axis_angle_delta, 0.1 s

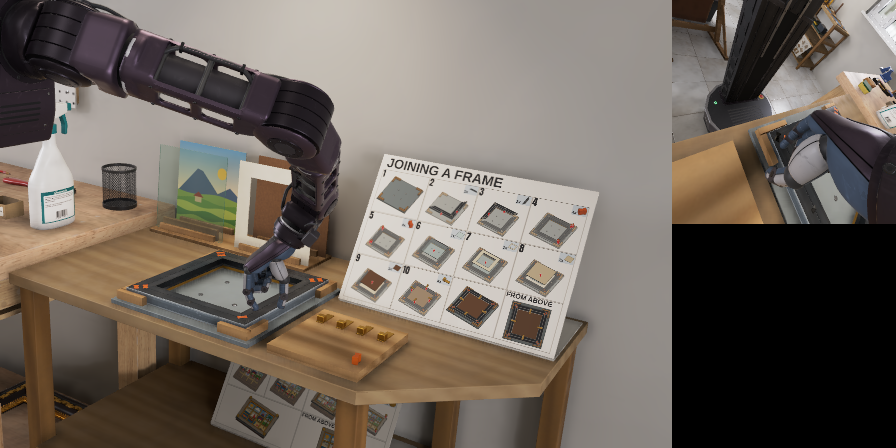R 352 -298 53, 7 -13 -99, -49 86 -15, 18, tips 13 18 105, 12 61 106, 5 36 62, -8 34 56, -18 33 50. Base. Camera -679 -1005 585, 83 47 -29, 51 -86 6

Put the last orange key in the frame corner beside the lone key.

position: -0.3 -3.4 0.0; rotation: 0.08 0.02 -1.00 20.1; gripper: 1.8; thumb: 0.0 -0.1 0.0; index: 0.0 0.0 0.0; middle: 0.0 0.0 0.0; little: 0.0 0.0 0.0
base: 0.0 0.0 0.0
